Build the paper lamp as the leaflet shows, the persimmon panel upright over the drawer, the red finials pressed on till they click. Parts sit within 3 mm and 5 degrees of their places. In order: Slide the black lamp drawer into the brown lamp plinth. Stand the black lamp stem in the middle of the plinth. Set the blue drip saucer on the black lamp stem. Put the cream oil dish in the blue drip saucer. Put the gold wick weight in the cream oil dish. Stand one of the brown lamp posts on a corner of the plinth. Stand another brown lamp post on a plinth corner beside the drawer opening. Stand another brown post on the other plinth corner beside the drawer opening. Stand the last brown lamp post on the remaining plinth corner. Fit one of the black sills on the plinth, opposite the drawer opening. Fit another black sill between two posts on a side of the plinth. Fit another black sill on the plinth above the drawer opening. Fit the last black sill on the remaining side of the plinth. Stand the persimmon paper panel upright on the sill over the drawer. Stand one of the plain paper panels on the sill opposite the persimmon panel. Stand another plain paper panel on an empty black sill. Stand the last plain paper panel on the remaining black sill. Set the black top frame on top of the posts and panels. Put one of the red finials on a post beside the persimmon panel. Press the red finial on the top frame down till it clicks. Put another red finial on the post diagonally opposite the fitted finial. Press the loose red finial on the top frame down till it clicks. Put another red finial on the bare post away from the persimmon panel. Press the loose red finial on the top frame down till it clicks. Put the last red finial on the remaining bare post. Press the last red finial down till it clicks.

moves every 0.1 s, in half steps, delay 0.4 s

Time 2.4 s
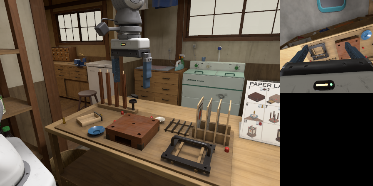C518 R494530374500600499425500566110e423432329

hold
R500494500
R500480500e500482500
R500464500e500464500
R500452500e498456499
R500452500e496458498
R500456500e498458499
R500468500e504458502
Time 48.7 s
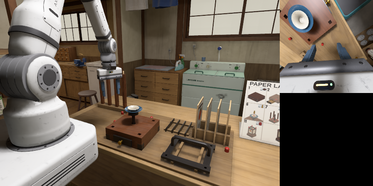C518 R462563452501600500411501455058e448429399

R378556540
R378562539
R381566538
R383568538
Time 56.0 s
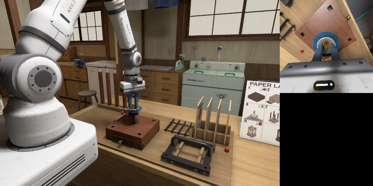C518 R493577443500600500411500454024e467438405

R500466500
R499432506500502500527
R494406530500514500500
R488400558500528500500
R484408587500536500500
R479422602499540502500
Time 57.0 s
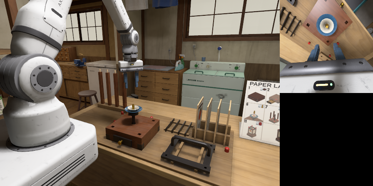C518 R490553457500600500403500474046e458431397

R465458620502542501500
R465474625501542503500
R468502624501542503500
R474526615502540501500
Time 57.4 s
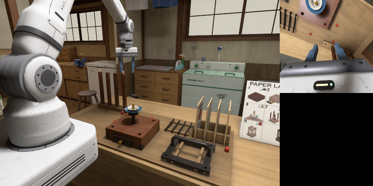C518 R484539482500600499400500505051e454434405

R481544583500532500500
R489548550500522500500
R498532521502512501500
hold
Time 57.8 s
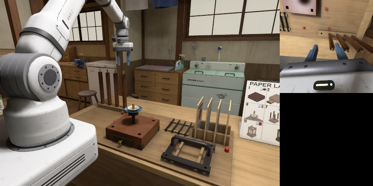C518 R477535508499600499407500536051e453446421

hold
hold
R500500500
hold
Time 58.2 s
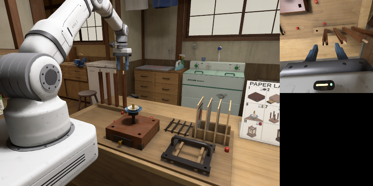C518 R475543518499600499413500549051e453457432

R500502500
R503522499
R503546499
R503564497
R503570499
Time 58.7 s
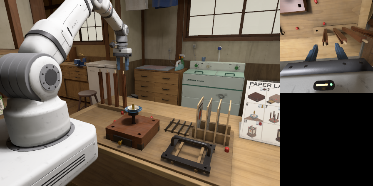C518 R475543517499600500413499549051e453457432

R503562499
R501548498
R501524498
R500508500
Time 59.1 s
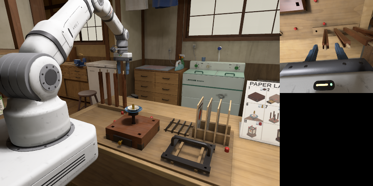C518 R475552517499600499413499549051e454460434

hold
R500498500501500498460
R500498500501500498460
R498498499500500500460
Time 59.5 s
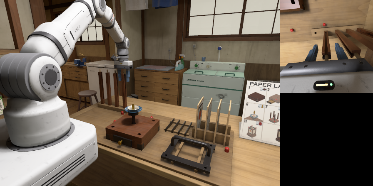C518 R476562517499600500413499549051e455464436

R498500499500500500460
R500500500500500500466
hold
hold
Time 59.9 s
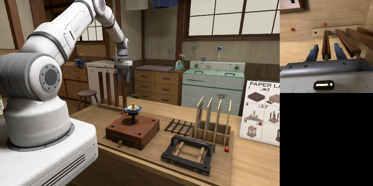C518 R476562517500600500413500549043e455463436

hold
hold
hold
R500468500
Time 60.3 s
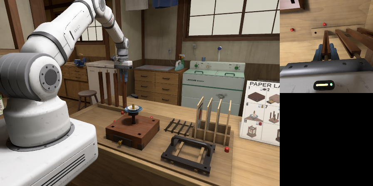C518 R476562517500600500413500549020e455464436

R500434496
R504406476
R510400448
R519412417
R523434392
R525456378497500501500
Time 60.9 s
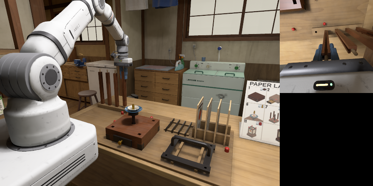C518 R476555517500600500413500549020e454461434

R525476371
R526506374
R524530384
R516546418
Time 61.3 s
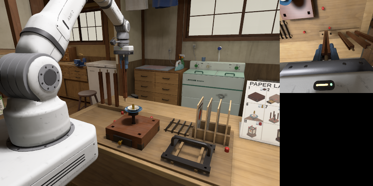C518 R479538501500600501413499549020e453444419

R509548454
R504532480
R502512494
hold
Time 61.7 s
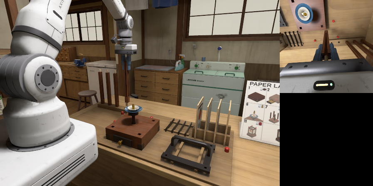C518 R484538475499600500413499549020e453432401

hold
hold
R500502500
R501506498
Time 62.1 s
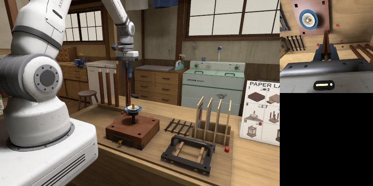C518 R485544469499600499413500549020e454431400

R503510499
R503510499
R502510501
R500510500
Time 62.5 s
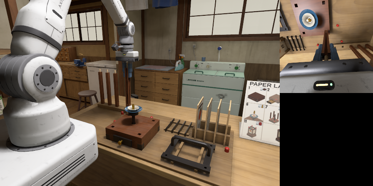C518 R485545469499600499413500549020e454432401

R500512500
R498512499
R500512500
R501510498
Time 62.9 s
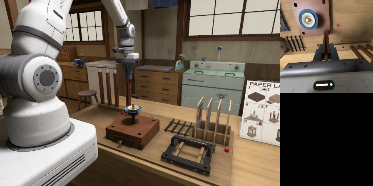C518 R486547469499600499413500549020e455432402

R501510498
R498510499
R498510499
R500510500
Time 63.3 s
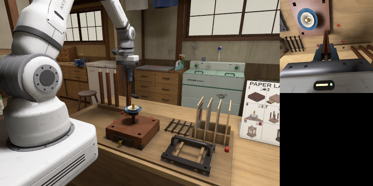C518 R486550469499600500413500549020e456433403

R501512498
hold
R500500500
hold
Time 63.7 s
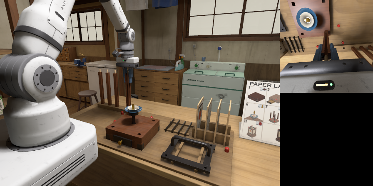C518 R486552469499600500413500549020e456434404

hold
hold
hold
hold
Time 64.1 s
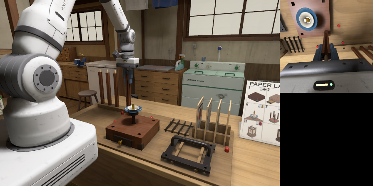C518 R486552469499600500413500549020e456434404

R498500499500500500514
hold
hold
hold
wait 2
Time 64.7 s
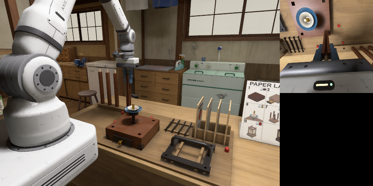C518 R486552469499600500413500549020e456434404

hold
hold
hold
hold
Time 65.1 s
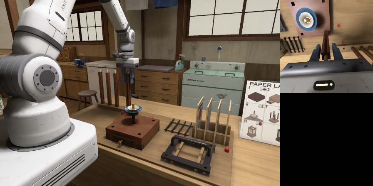C518 R486553469499600500413500549034e456434404

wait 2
R501468498
R501434498
R500406500
R498396506
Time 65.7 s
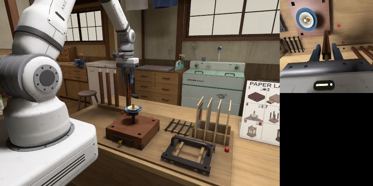C518 R486553469499600500413500549034e456434404

R486402531
R473418558500500500517
R459448589
R452476610
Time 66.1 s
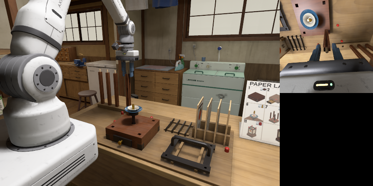C518 R486541468499600500413500549034e454430399

R448500619
R448516619
R450530616
R451544612
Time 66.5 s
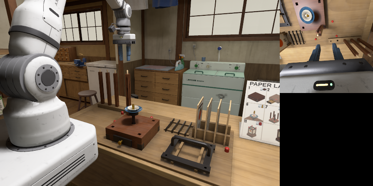C518 R481523480500600500413500549040e450430399

R454560605
R461570590
R474570561
R486560531
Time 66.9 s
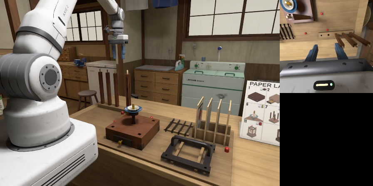C518 R470525505500600499413500549051e449442418

R495534511
R499512502
R500502500
hold
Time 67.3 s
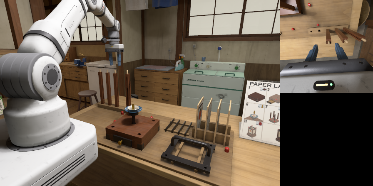C518 R462538524500600499413500549051e447459435

hold
R500522500
R500546500
R500566500
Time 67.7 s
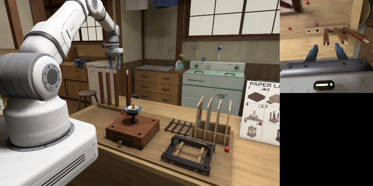C518 R462543525500600500413500549051e447462436

R500570500
R498562499
R498546499
R500524500
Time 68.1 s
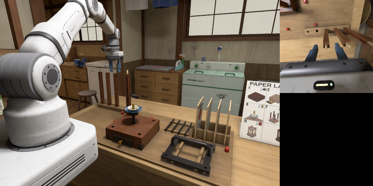C518 R462549525500600500413500549051e447463437

R501508498
hold
R500498500500500500460
R500498500500500500460
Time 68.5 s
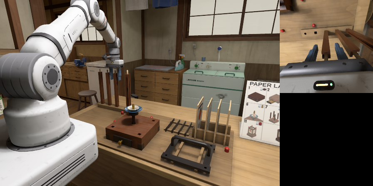C518 R461562525500600500413500549051e447468440

R500500500500500500460
R500500500500500500460
hold
hold
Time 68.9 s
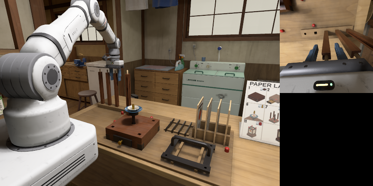C518 R462562525500600500413500549049e448468440

hold
hold
hold
hold
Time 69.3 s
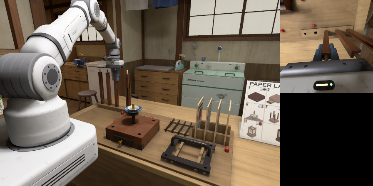C518 R462562525500600500413500549020e448468440

R500468500
R500436496
R500408476
R502404451
R503418418
R504440391
R504458375
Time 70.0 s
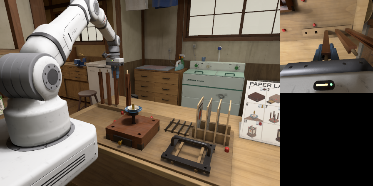C518 R462556525500600500413500549020e447465439

R506468372
R508476371
R509480369
R510484367
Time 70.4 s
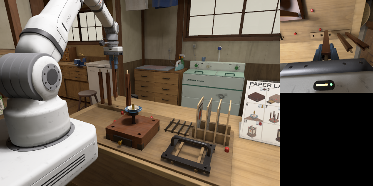C518 R462539509500600500413499549020e446447424

R512488368
R512496368
R513506370
R512526377
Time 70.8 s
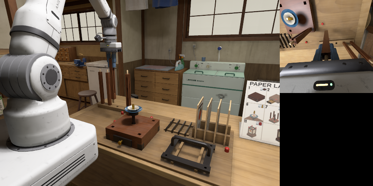C518 R463533482499600501413499549020e445430402

R512546392
R509556425
R505552459
R501532483
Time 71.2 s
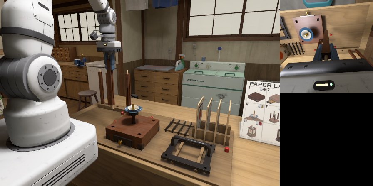C518 R466532453499600501413499549020e442422380

R501510494
hold
hold
hold
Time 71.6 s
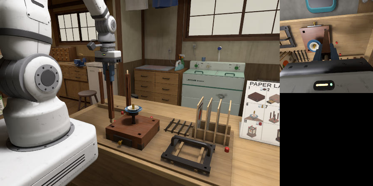C518 R467543437499600500413499549020e442420374

hold
R500504500
R503510499
R503512499
R501512498
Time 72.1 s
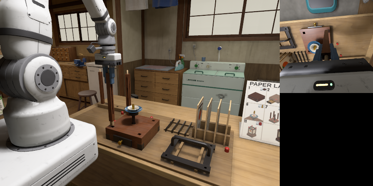C518 R467544436499600500413500549020e442420375

R498510499
R500510500
R500512500
R500512500
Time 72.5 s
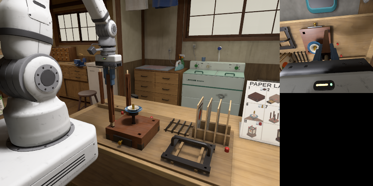C518 R468546436499600500413500549020e443421376

R500510500
R500510500
R500512500
R500512500
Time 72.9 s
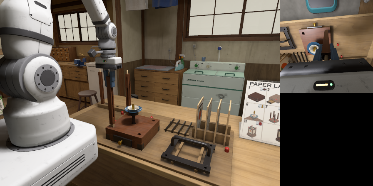C518 R468549436499600500413500549020e443421378

R500510500
R500510500
R501508498
R500500500
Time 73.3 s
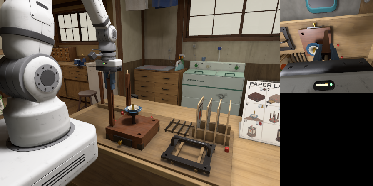C518 R468551436499600500413500549020e444422380

hold
R500500500
hold
hold
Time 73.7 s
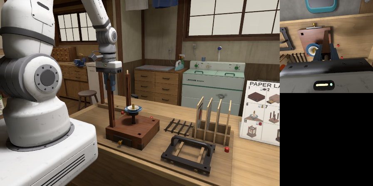C518 R468552436499600500413499549020e445422381

hold
R500500500500500500515
hold
hold
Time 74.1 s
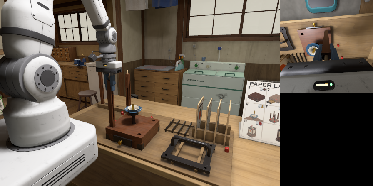C518 R468552436499600500413499549020e445422381

hold
hold
hold
hold
hold
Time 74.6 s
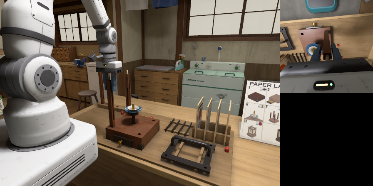C518 R468552436499600500413499549034e445422381

hold
hold
R499466497
R498428499
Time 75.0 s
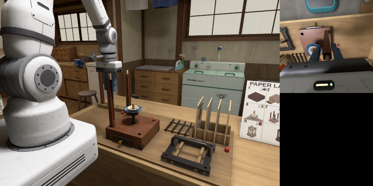C518 R468552436499600500413499549035e445422381

R499398502
R498388510
R492394542
R484412578499500502516
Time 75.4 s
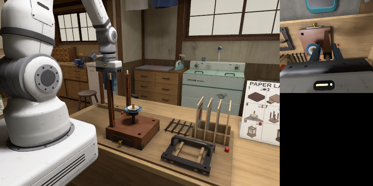C518 R468550436499600500413499549035e444422379

R477446612
R474478630
R471500636
R471510636
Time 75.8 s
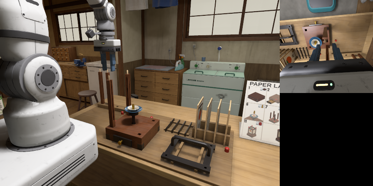C518 R467528439500600501413499549035e438419367

R471518636
R471524638
R469528637
R470530633
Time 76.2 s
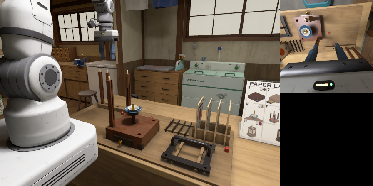C518 R463520461499600500413499549051e441422383

R470534633
R471538631
R474550626
R475560613
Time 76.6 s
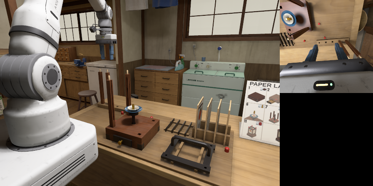C518 R456524493499600499413500549051e442434408

R482564582
R489560550
R496536520
R498514506
